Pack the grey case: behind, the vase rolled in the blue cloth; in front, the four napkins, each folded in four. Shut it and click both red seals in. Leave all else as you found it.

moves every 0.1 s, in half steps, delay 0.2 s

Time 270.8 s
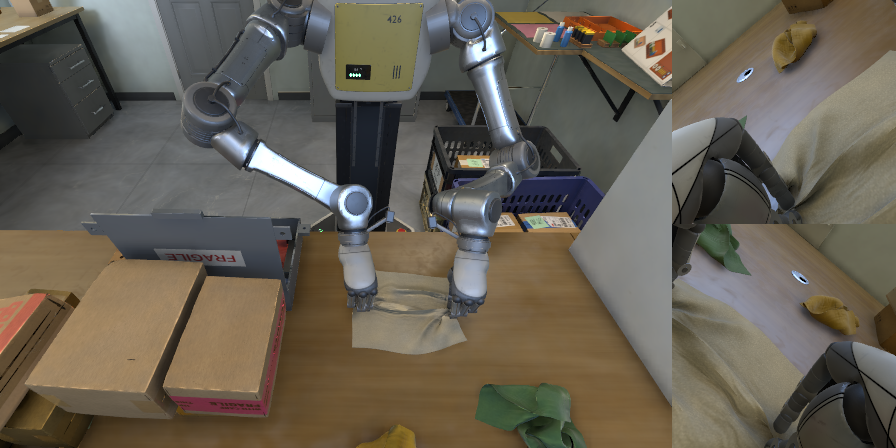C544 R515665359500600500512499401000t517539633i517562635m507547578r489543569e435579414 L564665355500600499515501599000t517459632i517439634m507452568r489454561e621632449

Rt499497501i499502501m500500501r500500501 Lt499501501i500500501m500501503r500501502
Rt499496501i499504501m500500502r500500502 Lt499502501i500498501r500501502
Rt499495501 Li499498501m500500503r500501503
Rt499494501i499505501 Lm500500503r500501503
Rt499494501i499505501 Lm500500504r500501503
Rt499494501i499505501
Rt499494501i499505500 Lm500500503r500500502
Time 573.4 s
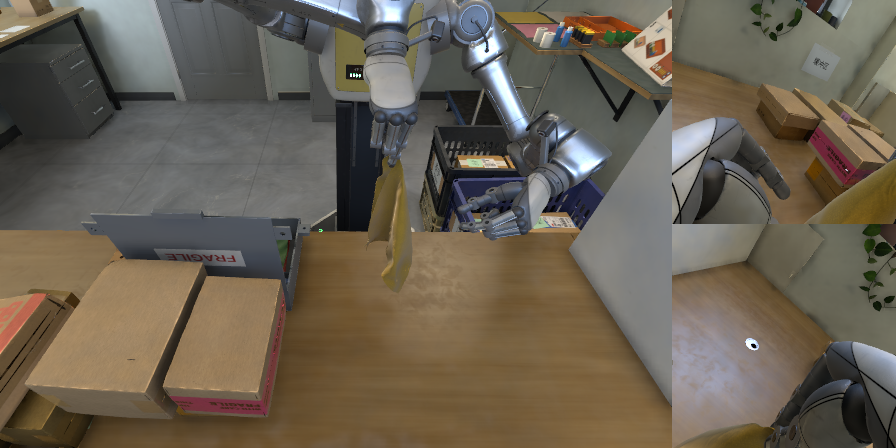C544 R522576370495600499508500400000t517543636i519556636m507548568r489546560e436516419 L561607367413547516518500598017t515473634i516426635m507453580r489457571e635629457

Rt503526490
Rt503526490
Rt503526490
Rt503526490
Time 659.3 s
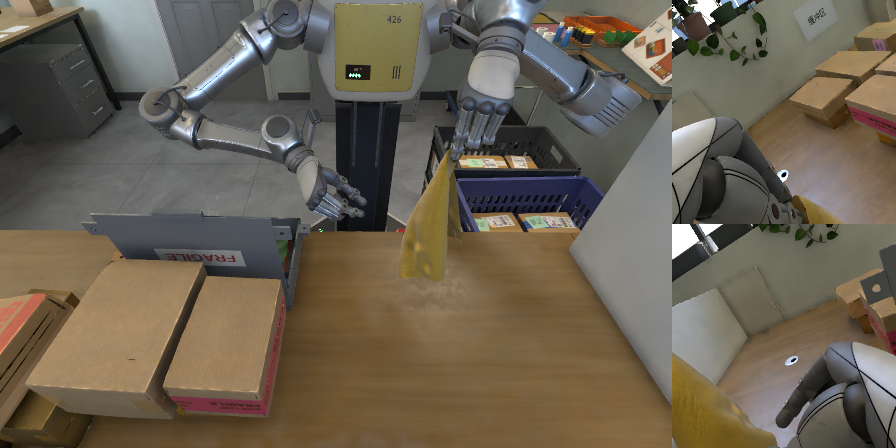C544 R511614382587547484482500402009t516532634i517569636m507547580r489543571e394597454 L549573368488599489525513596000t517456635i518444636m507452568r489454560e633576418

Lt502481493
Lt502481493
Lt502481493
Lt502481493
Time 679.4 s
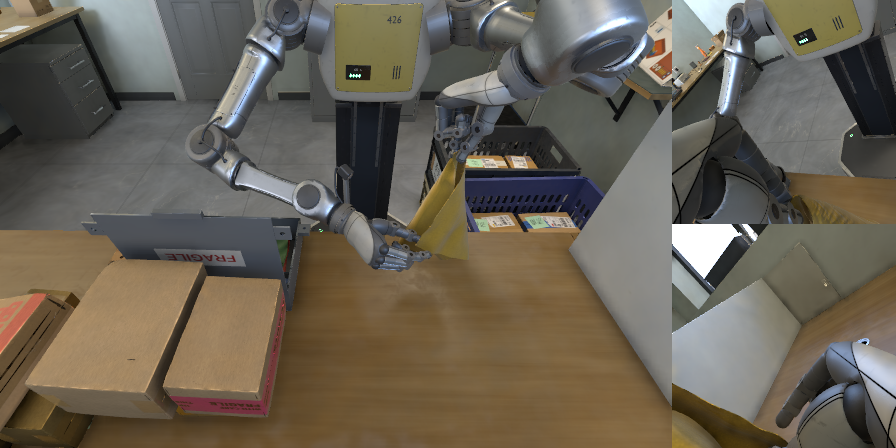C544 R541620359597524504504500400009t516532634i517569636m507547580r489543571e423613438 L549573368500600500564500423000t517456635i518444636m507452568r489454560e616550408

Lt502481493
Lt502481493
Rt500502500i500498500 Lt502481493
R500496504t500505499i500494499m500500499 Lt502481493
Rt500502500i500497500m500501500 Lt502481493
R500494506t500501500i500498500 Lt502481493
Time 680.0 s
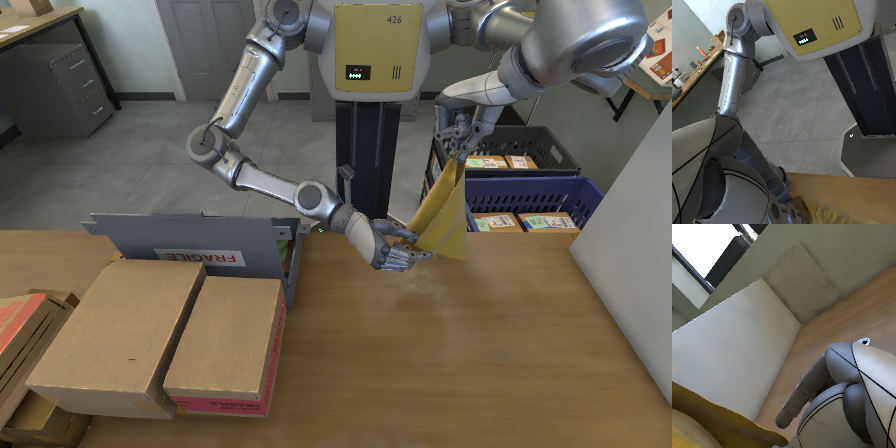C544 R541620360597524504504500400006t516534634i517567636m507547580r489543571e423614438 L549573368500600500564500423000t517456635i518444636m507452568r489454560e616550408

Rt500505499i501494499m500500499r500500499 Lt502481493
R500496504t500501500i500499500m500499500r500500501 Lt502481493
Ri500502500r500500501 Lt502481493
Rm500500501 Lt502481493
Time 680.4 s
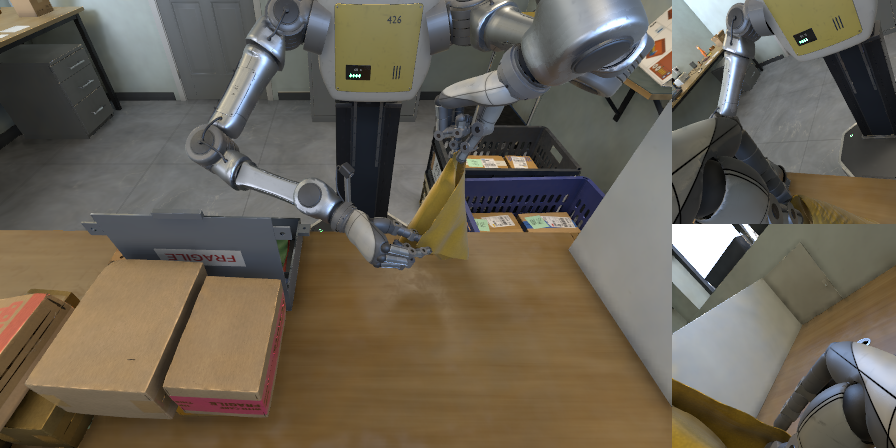C544 R541619360597524504504500400000t517538634i517562635m507547580r489543571e422613438 L549573368500600500564500423000t517456635i518444636m507452568r489454560e616550408

Lt502481493
Lt502481493
Rt500502500i500499500 Lt502481493
Rt501505500i500496500 Lt502481493
Lt502481493
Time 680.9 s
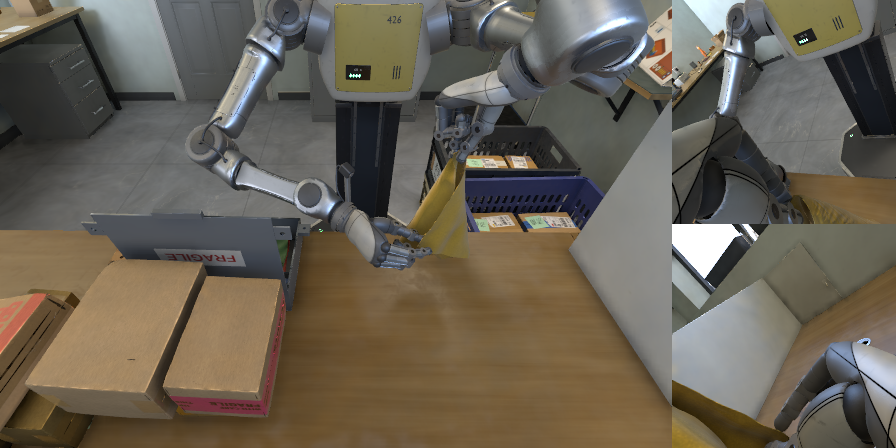C544 R541619360597524504504500400003t516537634i517565635m507547581r489543572e422613438 L549573368500600500564500423000t517456635i518444636m507452568r489454560e616550408

Rt501504500i501496500 Lt502481493
Rt501504500i501495500 Lt502481493
Lt502481493
Rt500504500i500495500 Lt502481493
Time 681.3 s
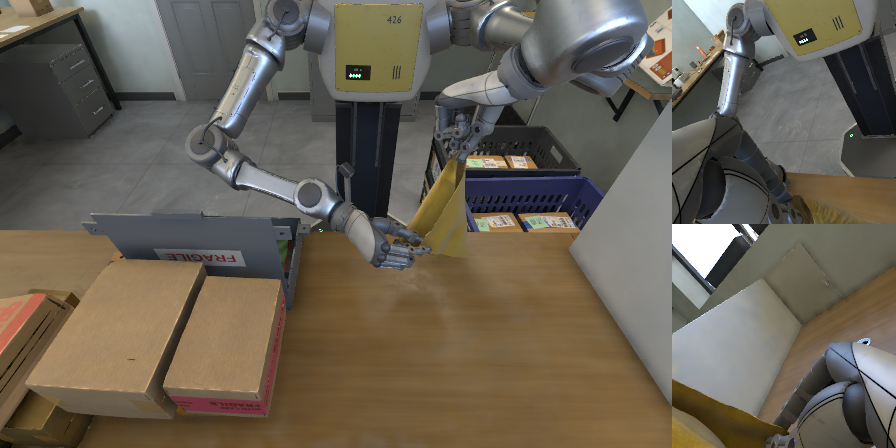C544 R541619360597524504504500400000t517542634i518560636m507547581r489543572e422613438 L549573368500600500564500423000t517456635i518444636m507452568r489454560e616550408

Rt501505500i501494499 Lt502481493
Rt501506500i501493499 Lt502481493
Rt501508499i500495498 Lt502481493
Rt501511496i501489496m500500499r500500499 Lt502481493
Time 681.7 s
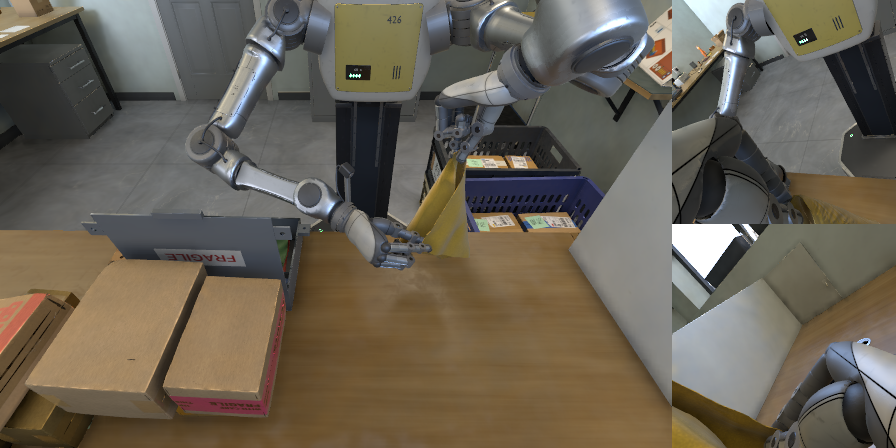C544 R541619360597524504504500400000t517543636i518559637m507547581r489543572e422613438 L549573368500600500564500423000t517456635i518444636m507452568r489454560e616550408

Rt502518493i503483493m500500496r500500497 Lt502481493
Rt503524491i504479491 Lt502481493
Rt503525491m500500496r500500497 Lt502481493
Rt503525491m500500497r500500497 Lt502481493
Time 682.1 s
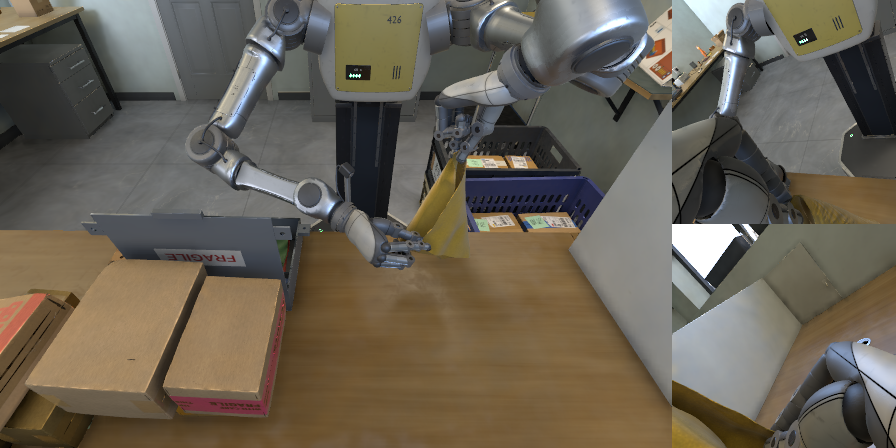C544 R541619360597524504504500400000t517542636i518555636m507547577r489543569e422613438 L549573368500600500564500423000t517456635i518444636m507452568r489454560e616550408

Rt503524492m500500497r500500497 Lt502481493
Rt503524492i504478491m500500497r500500497 Lt502481493
R498498502t503524492m500500497r500501497 L498498504498500498500t502481493
R496498504500500502500t503523491m500500497r500501497 L496498504498496498500t502481493e498490500
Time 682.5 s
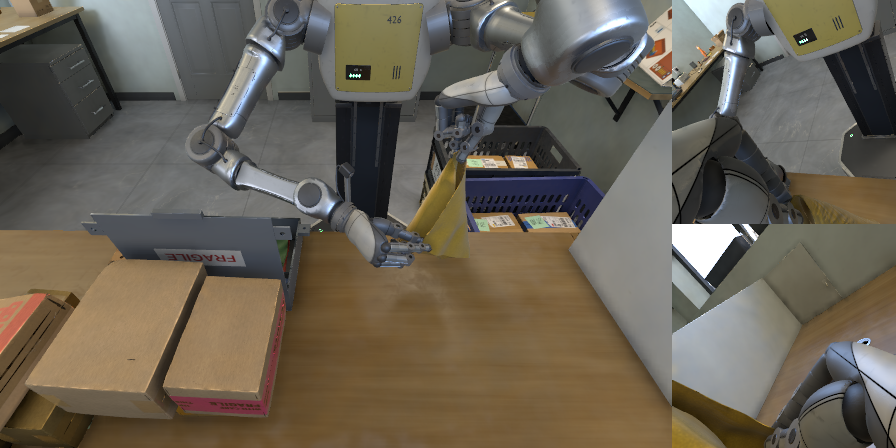C544 R541619360597524504504500400000t517543636i518557636m507547573r489543566e422613438 L549573368500600500564500423000t517456635i518444636m507452568r489454560e616550408

R494496504t503523491m500500497r500501497e492484492 L492498504500492496500t502481493e498480500
R492496506500500504500t503523491m500500497 L490496506500490494500t502481493e494476498
R488496506t503524491m500501498r500501498 L486498506500488492500t502481493e492480498
R488494506500500504500t503524491m500501498 L484500506500484490500t502481493e490490498
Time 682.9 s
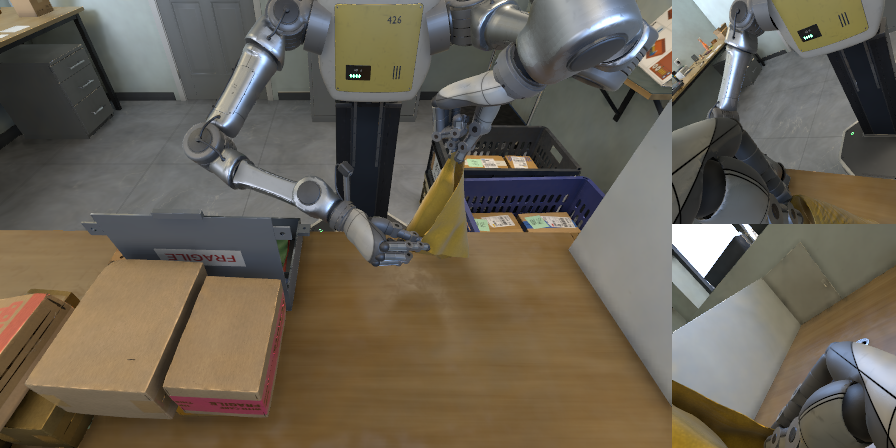C544 R540619361597526504504500400000t517543636i518557636m507547569r489545562e420611437 L548573369504600500568498426000t517456635i518444636m507452568r489454560e616546408

R486494506500500506500t503524491m500501499r500502499 L484498506500482488500t502481493
R486494508498500506500t503524491 L484498508500482488500t502481493
R488492508498500504500t503524491 L484500508500484490500t502481493
R488494508500500506500t503524491 L486500508500484490500t502481493
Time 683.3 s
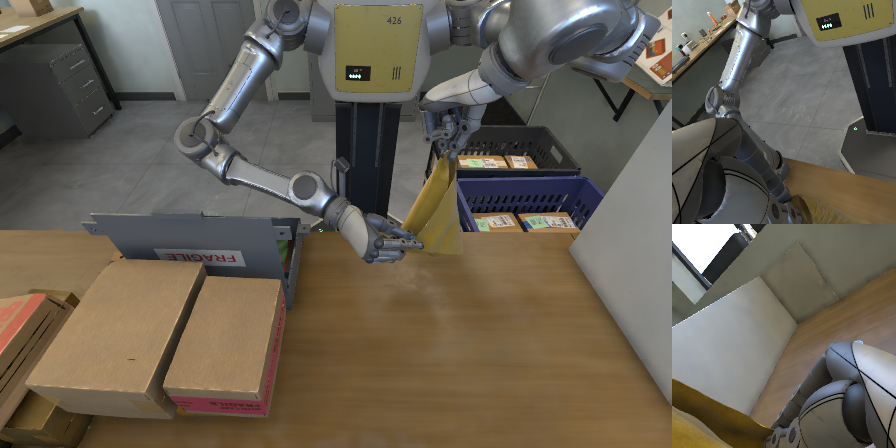C544 R537618362596529504504500400000t517543636i518557636m507548568r489547560e417608437 L545573369512599501576492436000t517455635i518444636m507452568r489454560e615544408

R488494508500500506500t503524491 L486498506500482490500t502481493
R486494508500500506500t503524491 L486500506500482490500t502481493
R486494508500500504500t503524491 L486502506500484490500t502481493
R488492508500500504500t503524491 L488500508500484490500t502481493
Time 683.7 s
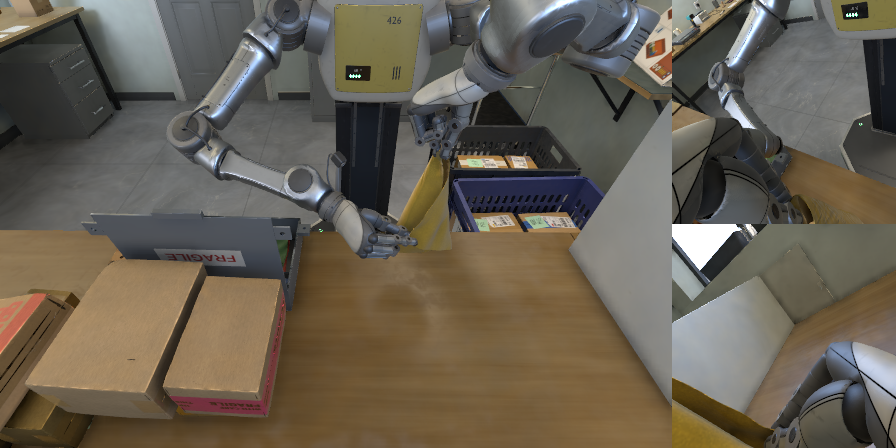C544 R534618363594533504504500400000t517543636i518557636m507548568r489547560e413603437 L542574370520598504583486446000t517455635i518444636m507452568r489454560e613542408

R488494508500500506500t503524491 L490500506500482490500t502481493
R488492510500500506500t503524491 L492500506500482490500t502481493
R488492510500500506500t503524491 L492500506500484488500t502482493
R488494508500500506500t503524491 L492500506500484488500t502482493
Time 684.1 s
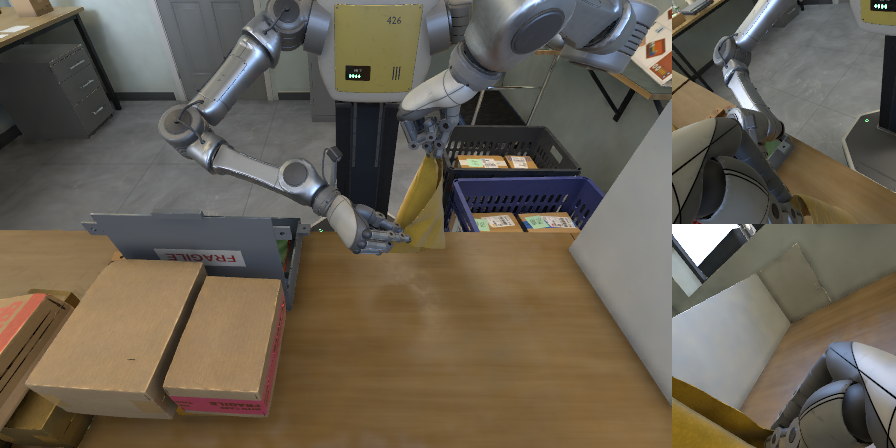C544 R531616364593536503504500400000t517543636i518557636m507549568r489547560e410599437 L539574371527596507588479457000t517455635i518444636m507452568r489454560e612541407

R488494508498500504500t503524491 L492502506500482490500t502482493
R488494508498500504500t503524491 L496502506500482490500t502482494
R488492510500500506500t503524491 L498500506500482490500t502481494
R488492510500500506500t503524491 L498500506500482490500t502481494e490486498
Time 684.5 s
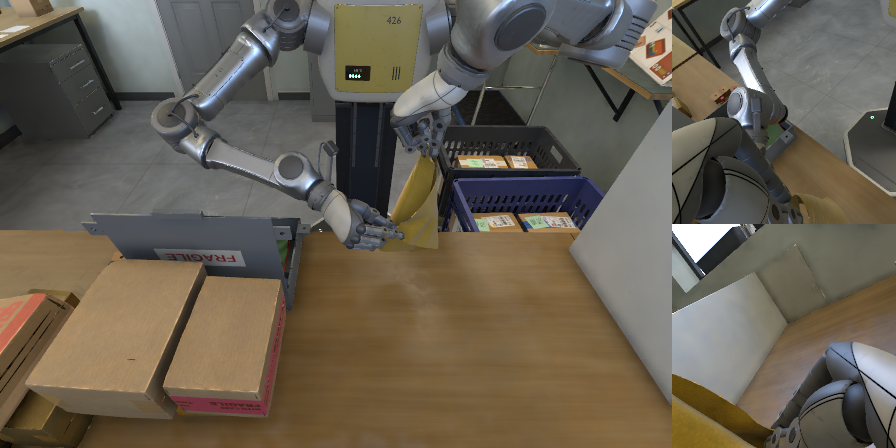C544 R528616366592540503503500400000t517543636i518557636m507549568r489547560e407596437 L538575372534593511590471468000t517455635i518444636m507452568r489454560e610539407

R488494510500502506500t503524491 L500500506500482492500t502482493
R488492510500502508500t503524491 L502502506498482496500t502482493
R488492510500500508500t503524491 L502502506496480498500t502482493
R488492510500500508500t503524491 L504500506494480498500t502482493
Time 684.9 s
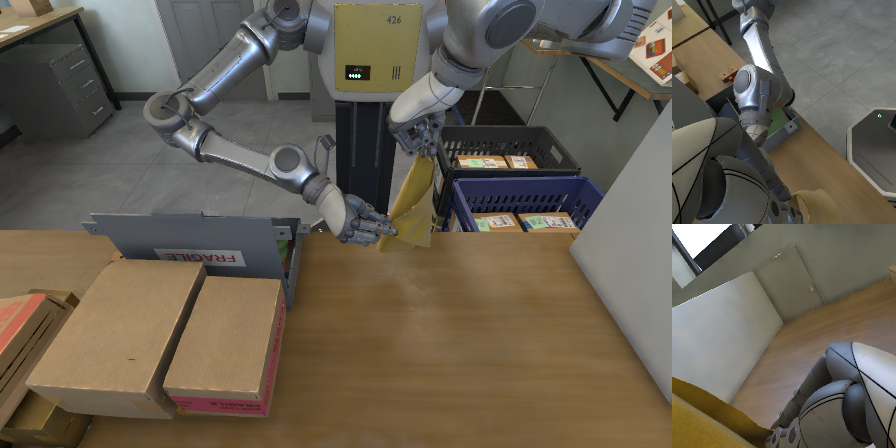C544 R525615367590544502502500400000t517543636i518557636m507549568r489547560e404591438 L538575373537591516592466481000t518455635i518444636m507452568r489454560e611536408

R486492510500500508500t503524491 L504500506496480498500t502482493
R484492510498500508500t503524491 L502500506496480500500t502482493
R484492512500500508500t503524491 L502502506496480500500t502482493
R484492512500500508500t503524491 L504502508496480498500t502482493e512510502
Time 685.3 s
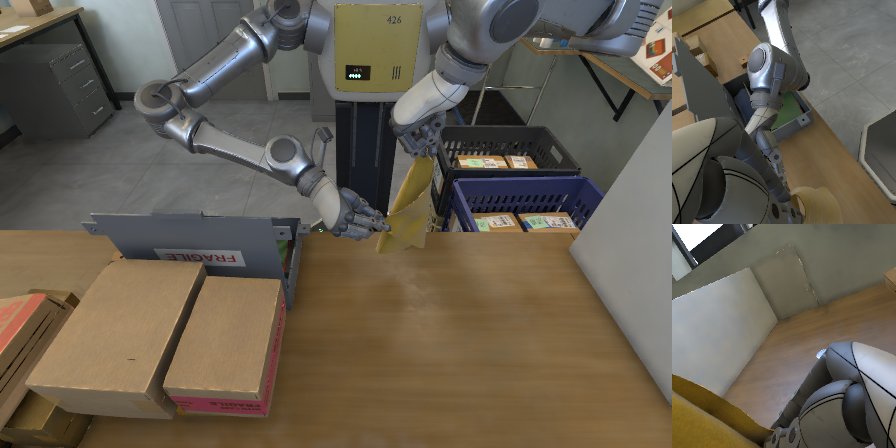C544 R522613369587549502502500400000t517543636i518557636m507549568r489547560e401585438 L538576374536591519593464496000t518455635i518444636m507452568r489454560e614536409

R486490512500500508500t503524491 L504502506496480498500t502482493
R486492510500500508500t503524491 L502502506496480498500t502482494
R486492512500500508500t503524491 L502504506496480498500t502482494
R486492512500500508500t503524491 L504502508496480498500t502482493
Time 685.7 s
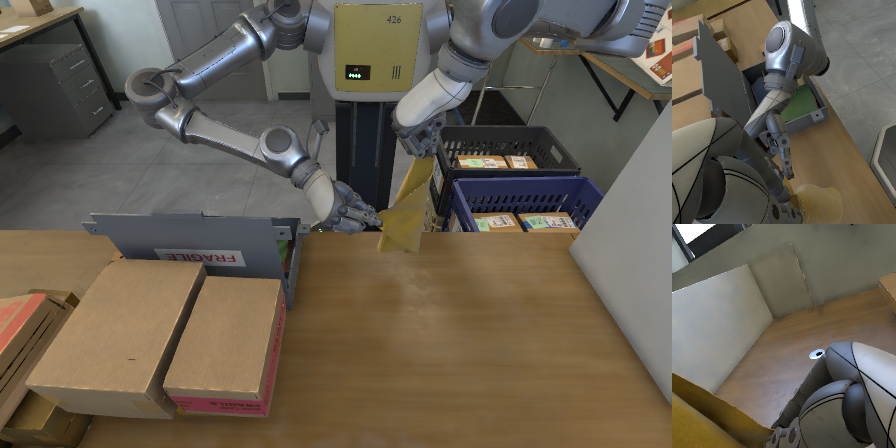C544 R518612371584554502502500400000t517543636i518557636m507549568r489547560e398579439 L538576375534591522592463511000t518455635i518444636m507452568r489454560e618536410

R488492512500500508500t503524491 L504502508496480498500t502482493
R488490512498500508500t503524491 L504502506496480500500t502482493
R490490512500500508500t503524491 L504504506496480500500t502482493
R492492512500500508500t503524491 L504504506496480498500t502482493
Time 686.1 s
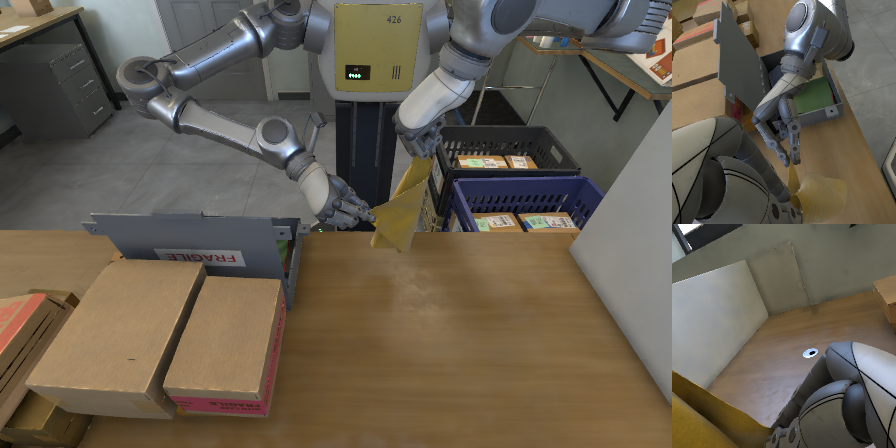C544 R515611373581559501501500400000t517543636i518557636m507549568r489547560e396573440 L539577376532592524589462526000t518455635i518444636m507452568r489454560e621536412

R492492510500500508500t503524491 L504504506496480498500t502482493
R494492512500500508500t503524491e500466494 L504502508496480498500t502482494
R496490512500500510500t503524491e500468494 L504502508496480498500t502482494
R498490510500500510500t503524491e502476494 L504502506494482498500t502482493
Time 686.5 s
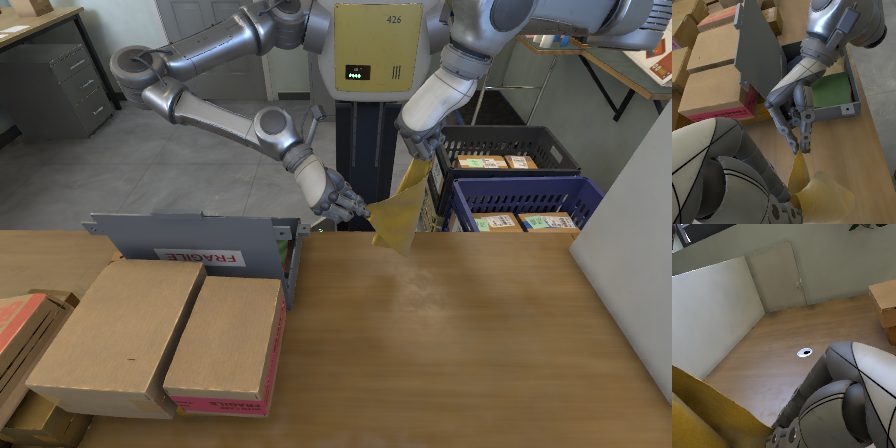C544 R513610376577563501501500400000t517543636i518557636m507549568r489547560e395567439 L539578377529592526583462541000t518455635i518444636m507452568r489454560e623535413

R502490510500500508500t503524491e504474492 L506504506494480500500t502482493
R502490510498500510500t503524491e506468490 L508506508494480504500t502482493
R504488510500500512500t503524491 L510506508494482506500t502482493
R506486510500500512500t503524491 L512504508494482506500t502482493
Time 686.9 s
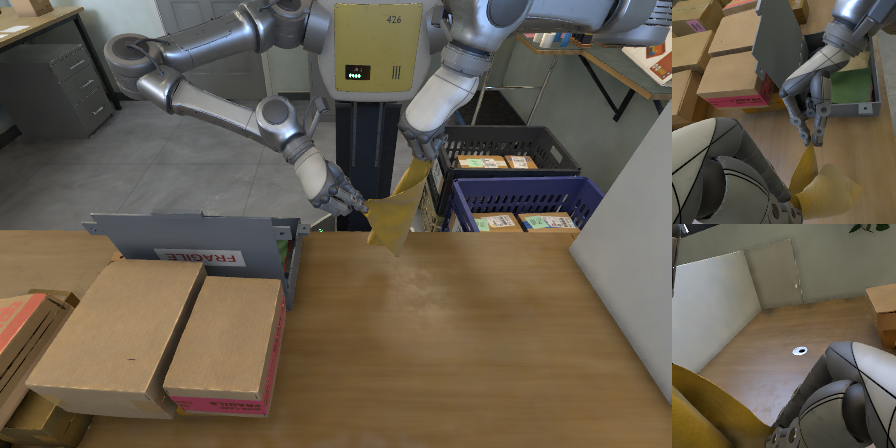C544 R512608377573568501501500400000t517543636i518557636m507549568r489547560e395562438 L540580378525593526576464554000t518455635i518444636m507452568r489454560e627534415

R504488510500500512500t503524491 L514504508492482506500t502482493
R504488512500500512500t503524491 L518506508492482506500t502482494
R504488512500500512500t503524491 L520506508494482506500t502482494
R504486510500500512500t503524491 L520506506494482506500t502482493
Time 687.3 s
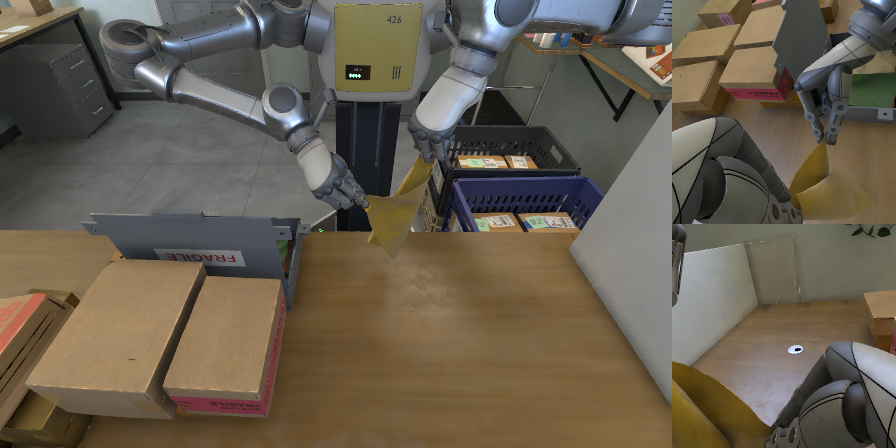C544 R513606379567574501501500400000t517543636i518557636m507549568r489547560e397555436 L542581379518595524570470566000t518455635i518444636m507452568r489454560e633535418

R504486510500500510500t503524491 L522508506492482504500t502482493
R506486510500502510500t503524491 L524508508492482504500t502482493e528502520
R506488512500502512500t503524491 L524508508494482506500t502482493e530502522
R506488512498500512500t503524491 L526508508494482506500t502482493
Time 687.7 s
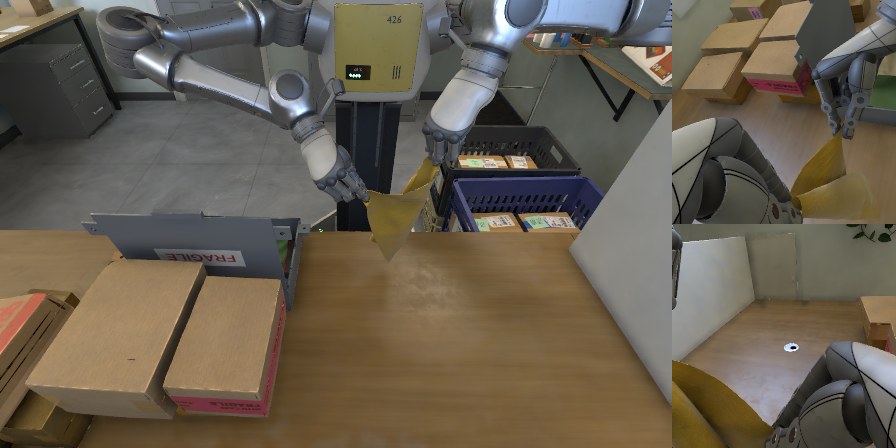C544 R513604381561579500500500400000t517543636i518557636m507549568r489547560e399549434 L547583380511597521561476576000t518455635i518444636m507452568r489454560e640536422

R504488510498500512500t503524491 L526510508492482506500t502482493
R504490510500500512500t503524491 L526510506492480506500t502482494
R504490510500500512500t503524491 L526510506494480506500t502482494
R504490510500500512500t503524491 L526510508492482506500t502482493
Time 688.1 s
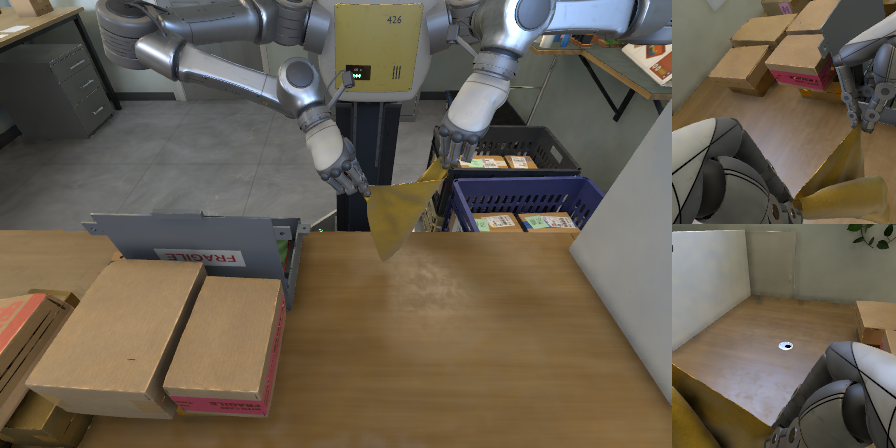C544 R514602383554584500500500400000t517543636i518557636m507549568r489547560e402544432 L552586381503598517550483585000t518455635i518444636m507452568r489454560e647538427

R504492510500500512500t503524491 L526512508492484506500t502482493
R506494512500500512500t503524491 L524512506494486506500t502482493
R508494512500500512500t503524491 L524512506498486506500t502482493
R508494510500500512500t503524491 L526512506498488506500t502482493
